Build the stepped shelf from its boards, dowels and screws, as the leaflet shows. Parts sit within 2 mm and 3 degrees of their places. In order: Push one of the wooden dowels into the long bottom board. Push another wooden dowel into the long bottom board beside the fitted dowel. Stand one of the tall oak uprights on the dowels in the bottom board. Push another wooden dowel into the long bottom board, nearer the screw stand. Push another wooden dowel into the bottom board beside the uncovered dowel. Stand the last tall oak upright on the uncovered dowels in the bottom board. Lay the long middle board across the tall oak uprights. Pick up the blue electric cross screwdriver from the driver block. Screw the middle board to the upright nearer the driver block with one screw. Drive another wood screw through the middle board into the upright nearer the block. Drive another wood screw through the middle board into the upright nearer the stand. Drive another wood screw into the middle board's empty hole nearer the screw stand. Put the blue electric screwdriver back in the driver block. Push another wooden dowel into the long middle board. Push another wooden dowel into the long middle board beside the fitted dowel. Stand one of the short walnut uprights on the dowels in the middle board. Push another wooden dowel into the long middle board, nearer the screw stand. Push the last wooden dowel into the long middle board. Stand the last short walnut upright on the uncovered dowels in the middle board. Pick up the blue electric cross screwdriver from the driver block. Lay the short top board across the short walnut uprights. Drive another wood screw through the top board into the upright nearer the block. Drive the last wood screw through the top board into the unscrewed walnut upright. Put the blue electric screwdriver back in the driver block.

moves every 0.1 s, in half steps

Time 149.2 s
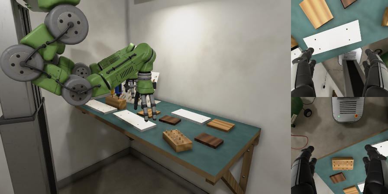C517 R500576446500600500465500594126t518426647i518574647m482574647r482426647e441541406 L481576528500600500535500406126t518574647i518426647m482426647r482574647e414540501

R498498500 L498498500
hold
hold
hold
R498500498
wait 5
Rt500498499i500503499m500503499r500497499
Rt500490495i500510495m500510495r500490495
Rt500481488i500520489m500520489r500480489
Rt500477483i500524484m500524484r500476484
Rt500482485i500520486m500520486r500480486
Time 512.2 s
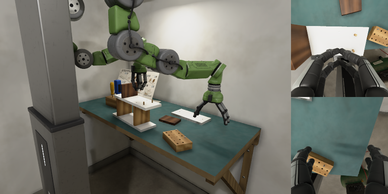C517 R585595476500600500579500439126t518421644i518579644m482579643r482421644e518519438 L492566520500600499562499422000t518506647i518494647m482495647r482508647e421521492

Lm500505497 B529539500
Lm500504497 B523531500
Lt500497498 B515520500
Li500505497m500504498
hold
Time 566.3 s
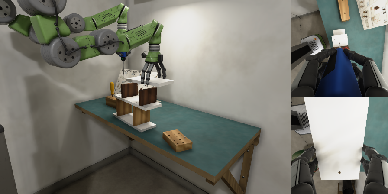C517 R513549495500600500570500572113t518433648i518563648m482563648r482434647e459501440 L465519557500600500586500551016t518516646i518484646m482481646r482519646e405478511

Li504548463m505548465r505452465
R494496499 Li504548463m505548465r505452465
R491498506 L497488495i504548463m505548465r505452465
R482500519502502500500 L501474492i504548463m505548465r505452465
R468504541502506502500 L507454483i504548463m505548465r504452465
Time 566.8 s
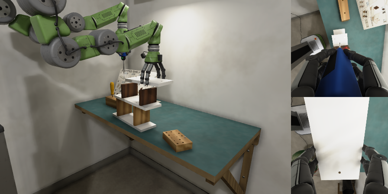C517 R511550496500600500570500571113t518433648i518563648m482563648r482434647e458501441 L466517556500600500586500551016t518516646i518484646m482481646r482519646e406476511

R456506561502510502500 L513438474498500500500i504548463m505548465r504452465
R445510575502512502500 L522438467i504548463m505548465r504452465
R440514581504512503500 L528456460498500500500i504548463m505548465r504452465
R448518572504510501500 L528486460498500500500i504548463m505548465r504452465
R462520552504508501500 L523512466498500500500i504548463m505548465r504452465
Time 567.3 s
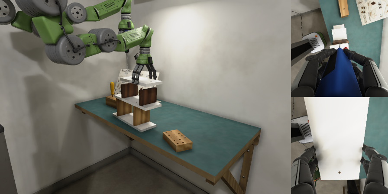C517 R499554515499600501577500564113t518433648i518563648m482563648r482434647e455499451 L473506548500600499586501551016t518516646i518484646m482481646r482519646e410466508

R476516528 L513522476i504548463m505548465r504452465
R488512510502502500500 L503518486i504548463m505548465r504452465
R494506501 L497506493i504548463m505548465r504452465
R496500497502500500500 Li504548463m504548465r504452465
Li504548463m504548465r504452465
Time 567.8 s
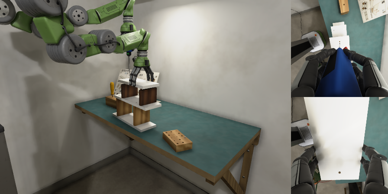C517 R496558520498600502578500562113t518433648i518563648m482563648r482434647e454500453 L476511545500600498586501551016t518516646i518484646m482481646r482519646e412470506

Li504548463m504548465r504452465
L494498497i504548463m504548465r504452465
Li504548463m504548465r504452465
Li504548463m504548465r504452465
L493498495i504548463m504548465r504452465
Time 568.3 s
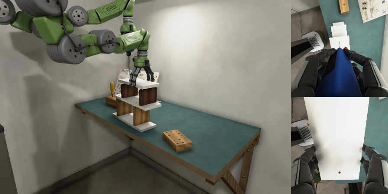C517 R496558519498600502578500562113t518433648i518563648m482563648r482434647e454500453 L476511545500600498586501551016t518516646i518484646m482481646r482519646e412470506

Li504548463m504548465r504452465
Li504548463m504548465r504452465
Rt501535502i499438492m499433489r499578486 Lt498468482i504548463m504548465r504452465
Li504548463m504548465r504452465
Li504548463m504548466r504452465
R496498499 L494498499i504548463m504548466r504452465
R498500500 L494500499i504548463m504548465r504452465
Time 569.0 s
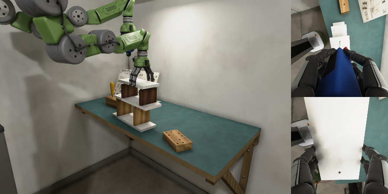C517 R496558520498600502578500562113t519433648i518563648m482563648r482434647e454500453 L475511545500600498586501551016t518516646i518484646m482481646r482519646e412470506

R498504500 L496506499i504548463m504548465r504452465
R498506500 L496508499i504548463m504548465r504452465
R496508499e503510505 L494510499i504548463m504548466r504452465
R496506499e503512505 L494508497i504548463m504548466r504452465e501504504
R496506497e503504505 L494508497i504548463m504548465r504452465e504510503
